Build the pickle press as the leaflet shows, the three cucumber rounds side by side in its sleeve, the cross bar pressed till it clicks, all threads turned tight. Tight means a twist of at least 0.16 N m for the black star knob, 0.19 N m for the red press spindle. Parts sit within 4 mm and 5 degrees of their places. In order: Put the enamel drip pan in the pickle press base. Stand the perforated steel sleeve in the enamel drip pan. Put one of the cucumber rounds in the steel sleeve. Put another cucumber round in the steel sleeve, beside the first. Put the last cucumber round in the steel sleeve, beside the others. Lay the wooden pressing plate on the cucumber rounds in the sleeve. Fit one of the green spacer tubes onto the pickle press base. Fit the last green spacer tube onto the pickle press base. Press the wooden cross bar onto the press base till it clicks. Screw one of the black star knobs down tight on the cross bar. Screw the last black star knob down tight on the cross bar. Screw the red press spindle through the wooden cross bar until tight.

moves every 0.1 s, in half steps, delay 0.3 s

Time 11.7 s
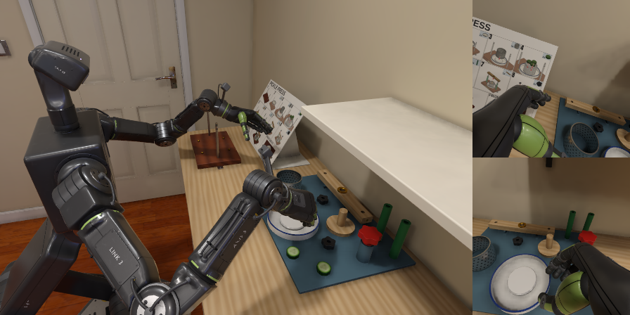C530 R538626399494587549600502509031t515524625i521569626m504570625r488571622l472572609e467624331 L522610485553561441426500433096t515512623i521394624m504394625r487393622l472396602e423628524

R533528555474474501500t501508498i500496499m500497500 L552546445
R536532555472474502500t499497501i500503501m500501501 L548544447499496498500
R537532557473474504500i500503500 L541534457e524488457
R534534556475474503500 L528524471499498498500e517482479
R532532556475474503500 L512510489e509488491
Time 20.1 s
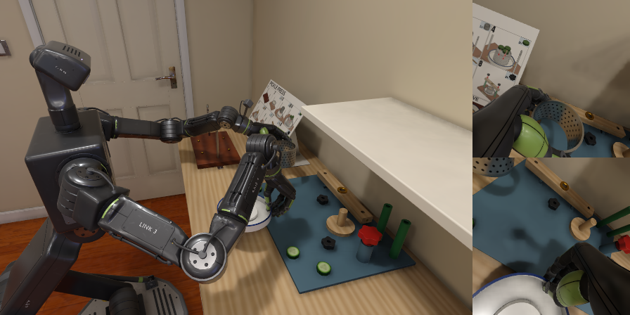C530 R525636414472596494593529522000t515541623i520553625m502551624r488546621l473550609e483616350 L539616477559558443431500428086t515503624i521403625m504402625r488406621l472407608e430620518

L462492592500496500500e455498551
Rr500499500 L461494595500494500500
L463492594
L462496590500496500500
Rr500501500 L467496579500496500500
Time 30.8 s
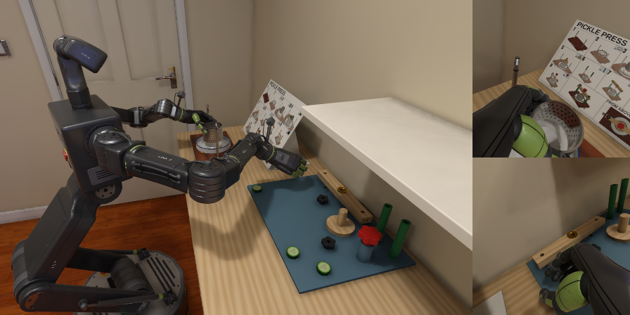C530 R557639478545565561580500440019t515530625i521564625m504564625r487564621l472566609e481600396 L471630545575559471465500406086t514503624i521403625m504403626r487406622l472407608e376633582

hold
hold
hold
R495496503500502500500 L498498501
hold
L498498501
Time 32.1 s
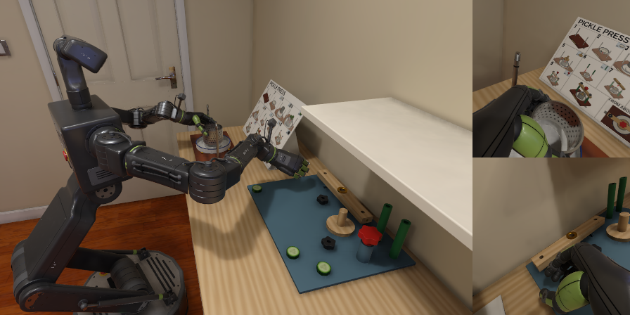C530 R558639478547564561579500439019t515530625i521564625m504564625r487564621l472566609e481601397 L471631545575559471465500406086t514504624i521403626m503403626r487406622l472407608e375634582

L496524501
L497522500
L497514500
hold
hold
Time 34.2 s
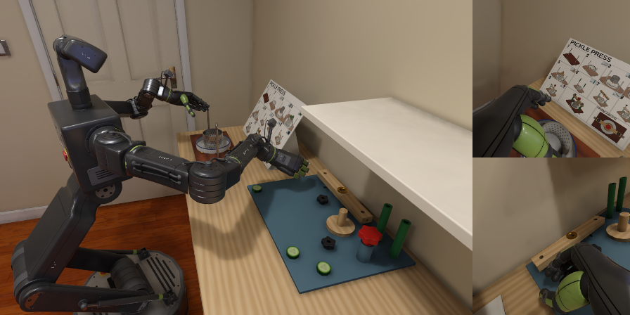C530 R558639478547564561579500439019t515530625i521564625m504564625r487564621l472566609e481600397 L458606546572561466457500410096t515512623i521396625m504394626r487393622l472395602e375622588

L521492593501516502500
L531490583501512502500
L529492563501508502500
L523492543
L510494522
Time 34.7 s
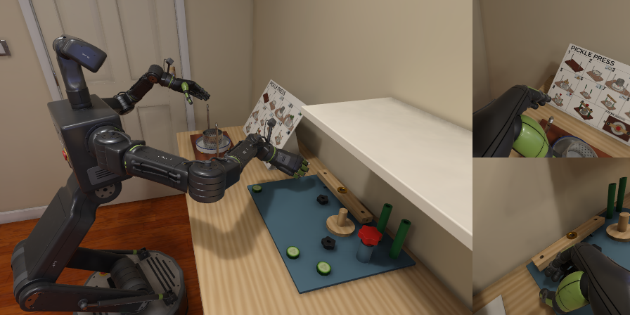C530 R558639478547564561579500439019t515530625i521564625m504564625r487564621l472566609e481600397 L459602573562564454441500420096t515512623i521396625m504394626r487393622l472396602e356618595

hold
L497498500500500500500
hold
hold
hold
hold
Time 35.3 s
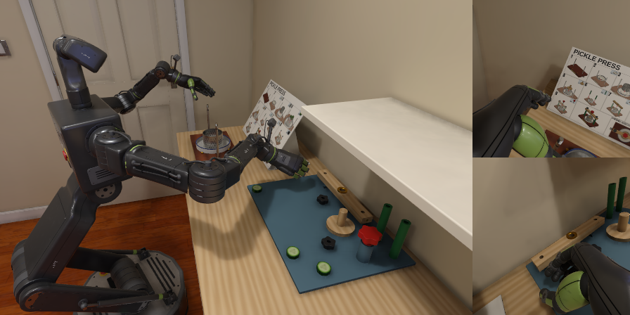C530 R558639478547564561579500439019t515530625i521564625m504564625r487564621l472566609e481600397 L462601579561564453439500421096t515512623i521396625m504394626r487393622l472396602e357617595

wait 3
L497500500
B500500499
B499498490
B496496475
L498496497 B493494459
B492491447
B491490438
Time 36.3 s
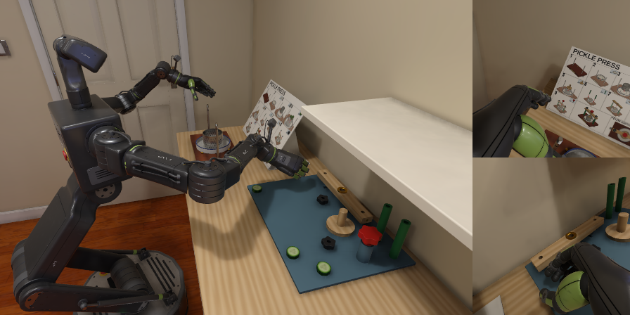C530 R558639477547564560579500438019t515530625i521564625m504564625r487564621l472566609e481600395 L463602578560564453438500421096t515512623i521396625m504394626r487393622l472396602e359617594

B489489433
B489489433
B490490437
B491492445
B493493455
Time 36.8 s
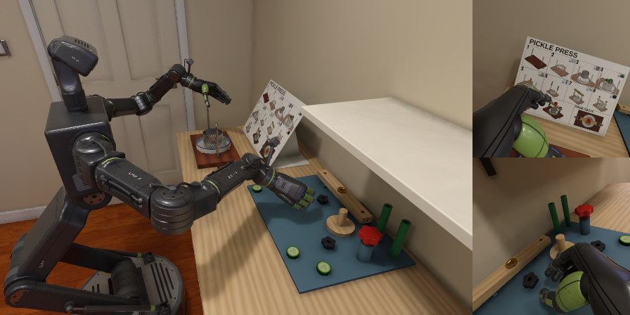C530 R554639430559564549564500423019t515530625i521564625m504564625r487564621l472566609e461600367 L482601549549564441423500436096t515512623i521396625m504394626r487393622l472396602e383617587

B496495470
B498498486
hold
hold
hold
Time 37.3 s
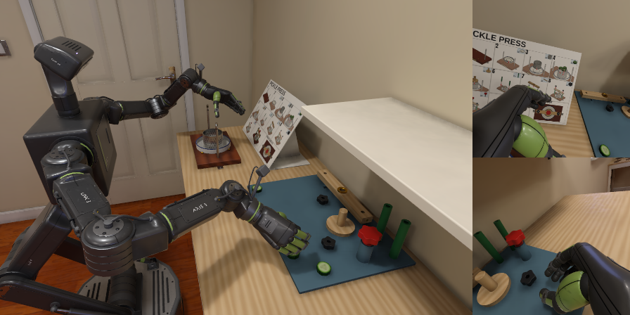C530 R542639390567564537548500412019t515530625i521564625m504564625r487564621l472566609e439600345 L494601520537564433413500451096t515512623i521396625m504394626r487393622l472396602e405617576

hold
hold
hold
hold
hold
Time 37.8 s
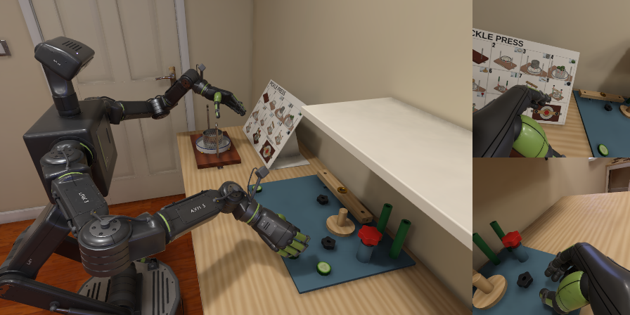C530 R542639389567564537548500412019t515530625i521564625m504564625r487564621l472566609e439600345 L494601519537564433412500452096t515512623i521396625m504394626r487393622l472396602e405617576

hold
Rt500499500i500501501
Rt499491502i499511503m500494496r501497498
Rt499477502i497525503m501482478r502483486l503490495
Rt500465500i495535499m502479461r502476468l507475480
Rt501467497i495530496m502487458r502480452l506474464
Rm501497475l504485459
Rm500500489r500500482l501496473
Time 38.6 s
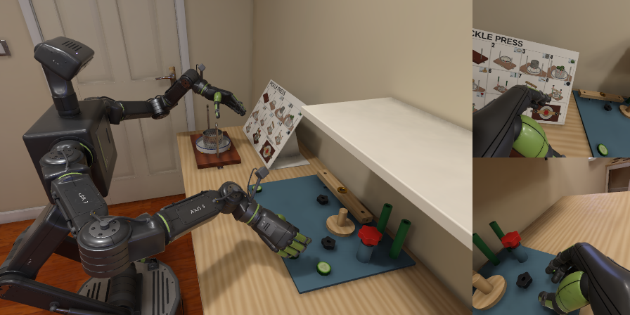C530 R542639389567564537548500412030t514521626i520576628m504556619r488558617l473564608e439600345 L494601519537564433412500452096t515512623i521396625m504394626r487393622l472396602e405617576

Rm500501495r500500495l500501487
Rr500500498
Rt500499500r500500498l500501497 Ll500499500
Lm500503500
Rr500501499 Li498499499m500524497r500513501l500503502
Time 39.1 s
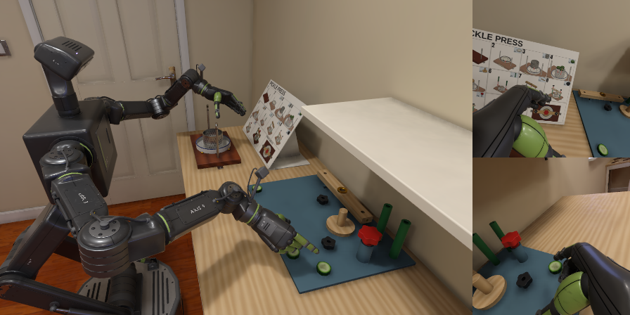C530 R542639389567564537548500412070t515489623i515606624m506543577r490539570l479538563e439600345 L494601519537564433412500452096t515512623i521396625m504394626r487393622l472396602e405617576

Rr500501499 Li496499499m501551480r500540494l502526508
Li495498499m502554461r502561468l506557495
Rr500501499 Lm502536458r503551451l507562467
Lm501514472r502526456l505539454
Lr501506477l501510465
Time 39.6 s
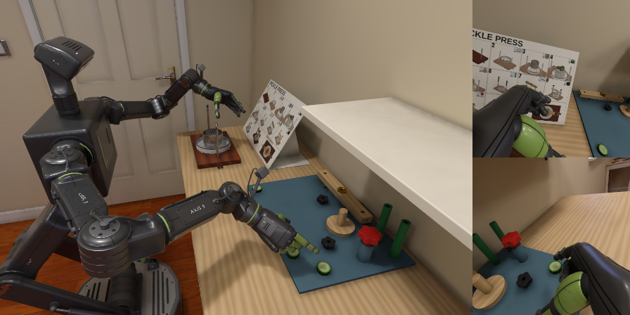C530 R542639389567564537548500412072t515488623i515606624m506543575r490539568l479539560e439600345 L494601519537564433412500452082t515512623i518398625m505433615r487421620l473411608e405617576

Rr500500499 Lm500502493l499499484
Lm500500495r500500498l501500496
Lr500499496l501499497
Ll501500498
hold
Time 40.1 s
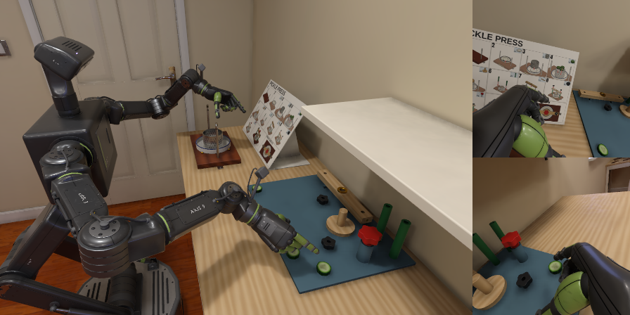C530 R542639389567564537548500412072t515488623i515606624m506543575r490540567l479539560e439600345 L494601519537564433412500452072t515512623i516394624m506457577r490461570l478462562e405617576

Ll500500499
Rt500504501i500496501 Lt500496501i499502501r500500499
R487500499498500504500t500514502i500482502 L502506489503500500500t500482502i499512502
R472502495495502511500t500514501 L508520473507502503500
R465504492491504516500t500512500i500486500 L517534454508502504500t500486501i500514501l500500501
R462508495489502520500t500506500i500496500 L525544438512502506500t500491500i500511500
R471512496488504525500i500495500 L528552429515502507500t500496500i500510500
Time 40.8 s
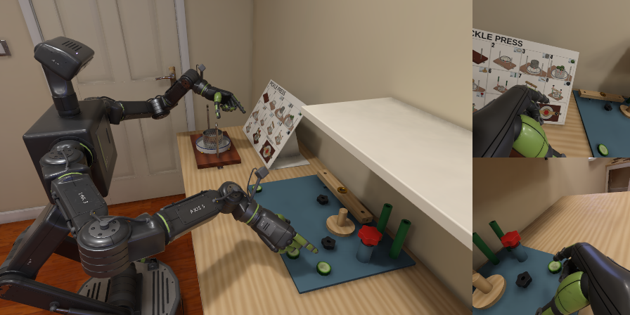C530 R541639389566566536548500412065t515492624i515599625m506543575r490540566l479539560e438600345 L495602518537565433412500452065t515507624i515398625m506456575r490460566l479461559e406617576

R486514498488504528500t500502498i500497500 L529554426515502507500t500497500i500499500m500500499l501500500
R503512505487504526500t500497500 L529556426515502507500t500501500i500499500m501500500
R518510509487504524500t499500500i500497500m500500498r500500499l500500499 L529554426516502506500t500500499i500501500m500500499
R524508510490504521500t500504500i499500500m500500499r500501500l500499500 L529556426515502507500m500500499r500500498l500500499
R523506508491502516500t500503499m500500501r500501500 L529556426515504507500m500500498l500500498e541500437
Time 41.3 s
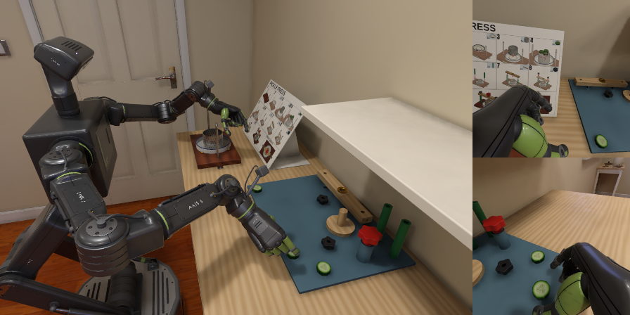C530 R533643387552581527544501410044t515504625i515584625m506543575r490540566l479539560e439599345 L502615502531574440411500454040t515491625i515415626m506456574r490460566l479461560e417620565

R515502507494502509500t500503500i500501500m500500501l500500501 L526554426515504507500t500499500i500499499m500500501r500500501l500500501e537498438
R505498504t500499500 L526552426513502505500t500497501i500501500m500500501r500500501l500500501e536502429
Rt500502500i501498500m500500499r500500499l500501499 L527552427513502505500t500499501e533498426
Rt500499500i500499500m500501500r500499500l501500500 L525552431515502507500e529496423
Rt500502500i500498500m500500499r500499499l501500499 L522542444513502505500t500501500i500501500
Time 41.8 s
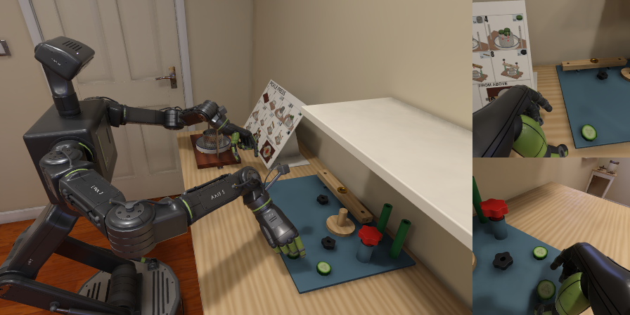C530 R538646388538591518542500409041t515507624i515583625m506543574r490541566l479539560e448598355 L511632481523584451410500457040t515491624i515416626m506456573r490460565l479461558e429621548

Rt500503500i500501500m500500501r500500501l501500500 L517532459509502503500
Rt500503500 L510514479
L500504493
hold
hold
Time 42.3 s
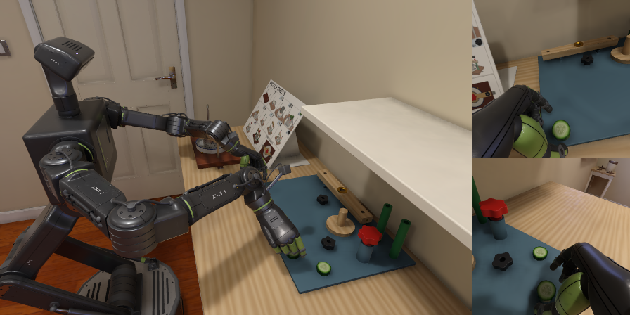C530 R538646388538591517541500409039t515508624i515582625m506544574r490540566l479539559e449598355 L518645464517590461409500459038t515490625i515417626m506456574r490460566l479461560e436620529

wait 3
R497498500
hold
hold
R496508501t500502500i500498500 L500516503t500499500i500502500
R493520500t500504500i500495500e499500498 L500532503t500496500i500504500
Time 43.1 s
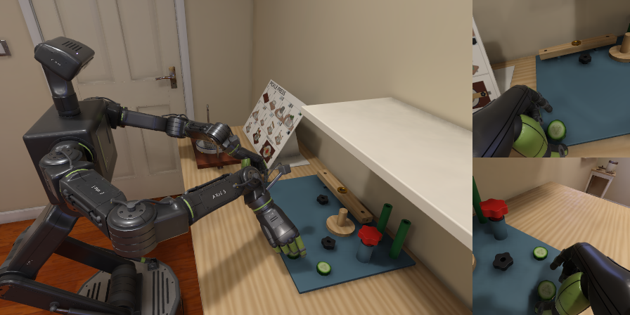C530 R538646388538591517541500409038t515510624i515583625m506544575r490541566l479539559e449598355 L518646463518591461409500459038t515490625i515417626m506456574r490460566l479461560e436621528

R494524502t500504500 L500526503i500504500
R497518502t500504500i500495500 Lt500496500i500505500
R497510502t500504500i500495500 Lt500496500i500505500
Rt500504500i500495500 Li500506500
Rt500504500i500495500 Lt500496500i500506500
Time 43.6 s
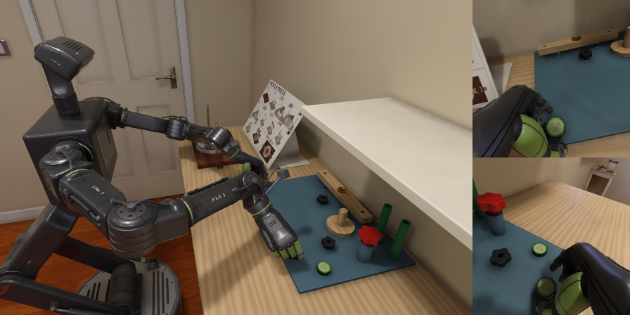C530 R538650388539591518541500409033t515513624i515579625m506544575r490541566l479539559e448598355 L518651463517591461409500459034t515487625i515420626m506456574r490460566l479461560e435623528

R498498501t500504500i500495500 Lt500496500i500506500
Rt500504500i500495500 Lt500495500i500506500
Rt500504500i500495500 Lt500495500i500506500
Rt500500499i500499500 Lt500495500i500507500
Rt500502499i500498499m500500498r500500499 Lt500498499i500503499r500500499l500500499
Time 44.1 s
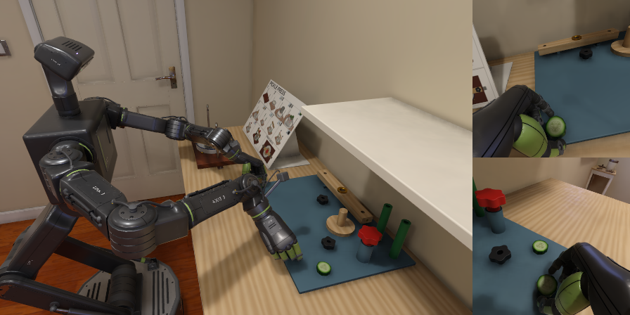C530 R538652388539591518541500409024t515518624i515572625m506544575r490541566l479539559e449599355 L518651464518591461409500459025t515482625i515428626m506456574r490460566l479461560e435623528

Rr500500498l500500499 Lt500498499m500500499
R497494502t500503500i500497499m500500497 L497494502m500500498r500499498l501500498
R497474502t500503500r500500498l500500498 L497474502
R493452507500496500500 L497450509
R479444529500488500500 L491438536500504500500
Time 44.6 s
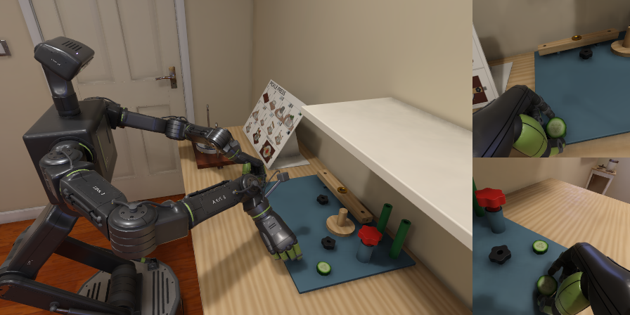C530 R538652388538591518541500409022t515520624i515570625m506544573r490541566l479539559e449599355 L519651464518591461409500458022t515480625i515431626m506456574r490460565l478461559e435623528

R465446554500478500500 L485438566500508500500
R454456571500472500500 L484442589500512500500e484478572
R450462582500468500500 L483448597500512500500e477476579
R447468585500466500500 L484450599500512500500
R446470584500466500500e501488502 L483452597500514500500
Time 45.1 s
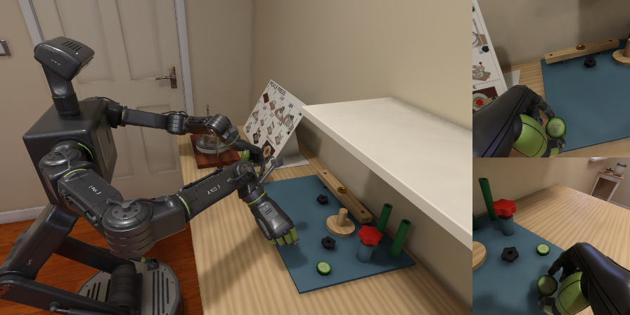C530 R534642394537591521549500413022t515520624i515570625m506544572r490540564l479539557e447596353 L517639471517591461408500461022t515480624i515431625m506456572r490459564l479461558e435619534

R445474585500464500500e503486505 L481450599500514500500
R444480588500464500500e508486511 L482450600500512500500
R445490589500464500500 L482452600500512500500
R445494589500464500500 L482450600500512500500
R445502589502464499500 L482450600498512501500
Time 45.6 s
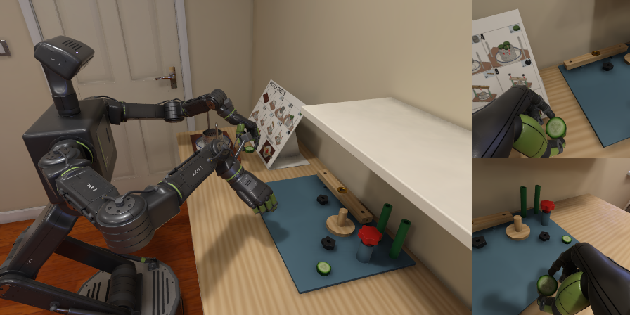C530 R519633417529591531574500433022t515520624i515570625m506544572r490540564l479539557e447593353 L512626498512591460404500473022t515480624i515431625m506456572r490459564l479461558e427613555

R446508587501466502500 L483454597498512501500
R447508585501466502500e523500530 L484452596500512500500e475470530
R451508580500468500500e522498528 L482454590500512500500
R459508563500474500500e518498526 L485464574500510500500
R469506546500480500500 L489474554500508500500
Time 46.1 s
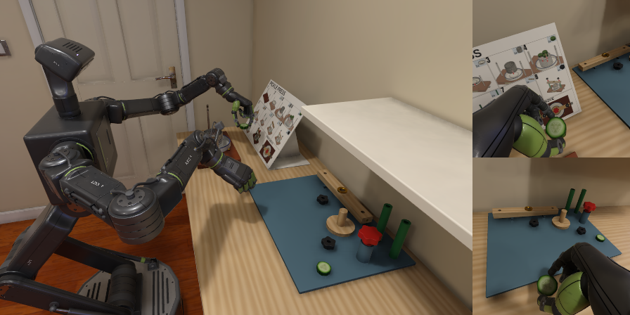C530 R504633441516591539592500461022t515520624i515570625m506544572r490540564l479539557e451593358 L508613525507590458401500484022t515480624i515431625m506456572r490459564l479461558e419608567

R484500523502490499500 L493484525
L496494505
hold
hold
hold
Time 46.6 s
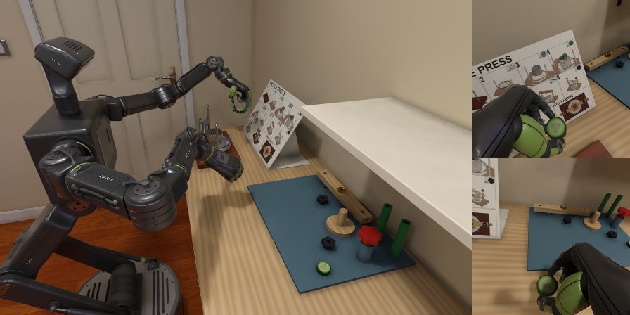C530 R494635457508591541598500482022t515520624i515570625m506544572r490540564l479539557e456592365 L504605543503590457400500492022t515480624i515431625m506456572r490459564l479461558e415602571

hold
R485492518500496500500
R471484539500490500500
R456476560500486500500
R447472574500484500500
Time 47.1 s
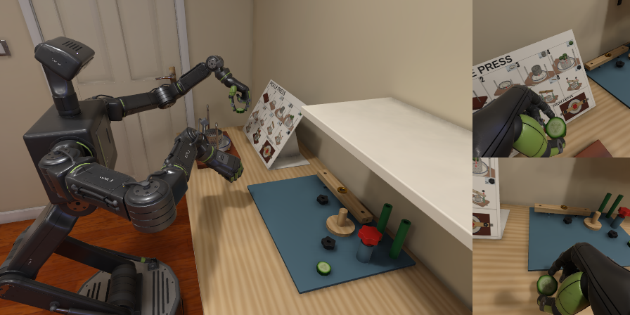C530 R494635457508591542598500482022t515520624i515570625m506544572r490540564l479539557e456593364 L504605543503590457400500492022t515480624i515431625m506456572r490459564l479461558e415602571

R441472580500482500500e527478567
R441470583500480500500e524474573
R441470583500480500500e521476576
R440470581500480500500e517476576
R441470580500480500500
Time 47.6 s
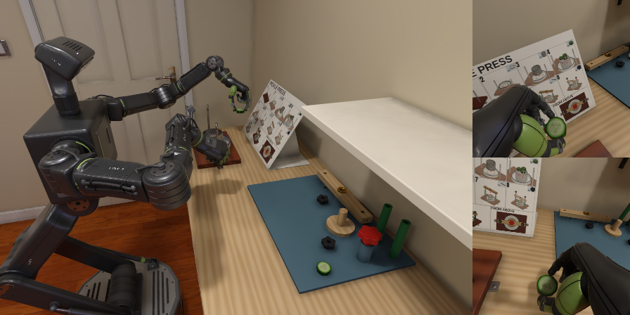C530 R481629476502591542600500497022t515520624i515570625m506544572r490540564l479539557e462589377 L504605543503590457400500492022t515480624i515431625m506456572r490459564l479461558e415602571

R441468580501480502500
R441470583501480502500
R446470584502478499500
R458476590502474499500e495488577
R475484593503470500500e493496571
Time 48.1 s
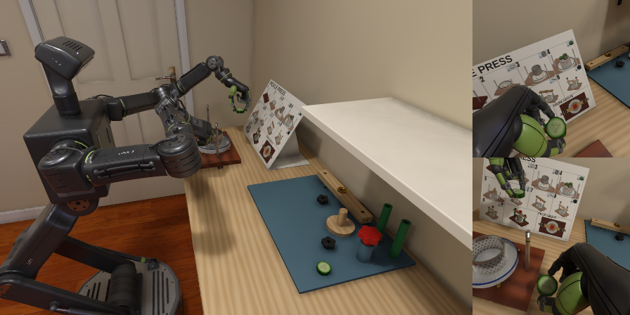C530 R464621499493591541599500516022t515520624i515570625m506544572r490540564l479539557e466583399 L504605543503590457400500492022t515480624i515431625m506456572r490459564l479461558e415602571

R498494594503466500500e493508563
R518502592502464499500e494522558
R533510586502464499500
R541516583503464500500
R542522578503466500500e484518557
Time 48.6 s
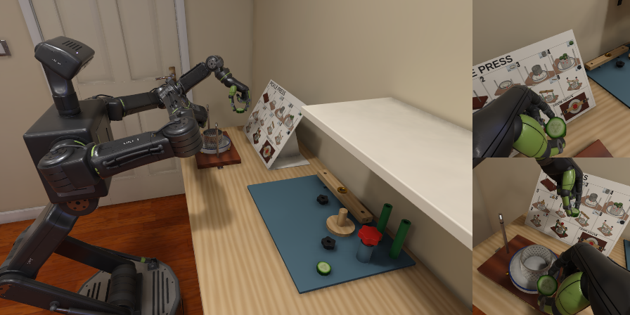C530 R457618525482591538590500543022t515520624i515570625m506544572r490540564l479539557e464581420 L504605543503590457400500492022t515480624i515431625m506456572r490459564l479461558e415602571

R539526570502470499500e479514564
R529532545503480498500e486526546 L498496497
R514540517503490498500
R507526500502498499500
R500508497
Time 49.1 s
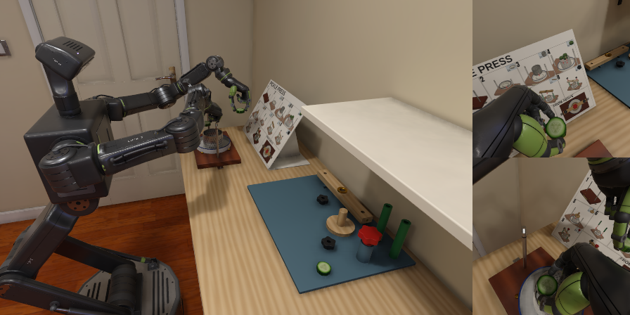C530 R466624547471591530573501569022t515520624i515570625m506544572r490540564l479539557e461587437 L504605543503590457400500492022t515480624i515431625m506456572r490459564l479461558e415602571

hold
R498498497
hold
R502500496
R505502497
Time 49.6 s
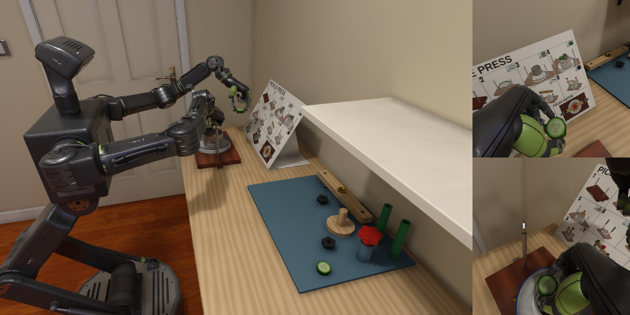C530 R468628548470591530571500570022t515520624i515570625m506544572r490540564l479539557e460591439 L505605542503590457400500492022t515480624i515431625m506456572r490459564l479461558e415602571

R502512496
R498520497
R498526497
R500524497
R500514497
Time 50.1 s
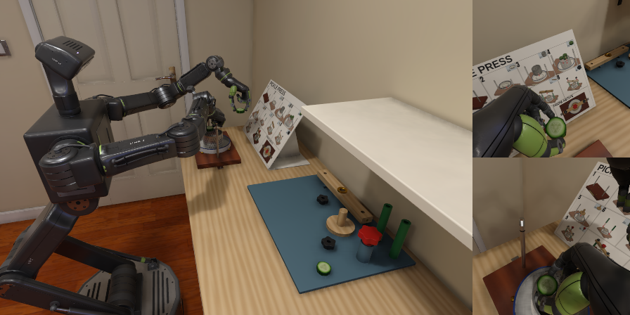C530 R468631548470591530571500570022t515520624i515570625m506544572r490540564l479539557e460592439 L505605543503590457400500492022t515480624i515431625m506456572r490459564l479461558e415602571

R498502497
hold
hold
hold
hold
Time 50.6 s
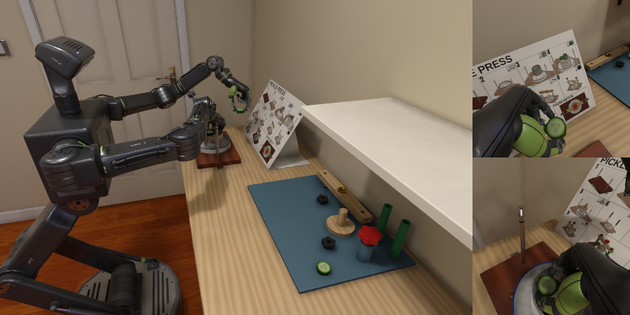C530 R468635548470591530571500570022t515520624i515570625m506544572r490540564l479539557e460595439 L505605543503590457400500492022t515480624i515431625m506456572r490459564l479461558e415602571

hold
R499496496
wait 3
Rt500501500i500499500
Rt501500500i500499500
Rt500498500i500502500
Rt500498500i500502500
hold
Rt499500500i500502500m500500501r500500501l500500501
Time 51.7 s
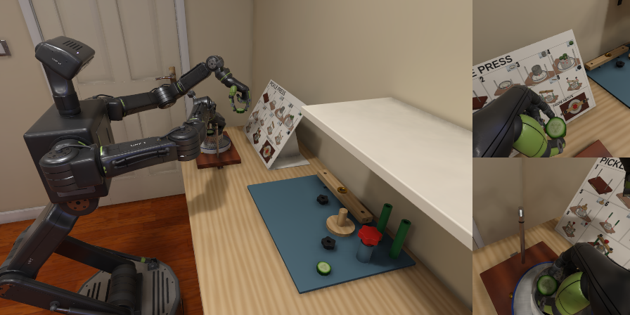C530 R469635548470591530571500570022t515520624i515570625m506544572r490540564l479539557e460595438 L505605543503590457400500492022t515480624i515431625m506456572r490459564l479461558e415602571

Rt500501500i500502500
Ri500502500
Rm500500501
hold
Ri500501500
